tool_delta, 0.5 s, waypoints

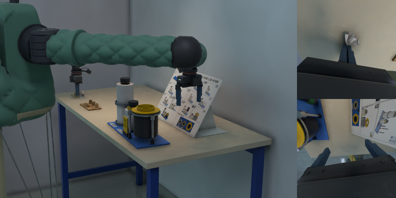R 185 515 2026, 0 100 0, 82 0 58, 110. L -449 671 2830, 0 100 0, 33 0 -94, 2. Base. Camera 697, 0 24 97, 100 0 0

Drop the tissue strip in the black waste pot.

R500499500 L507590447500500500498 B500500500
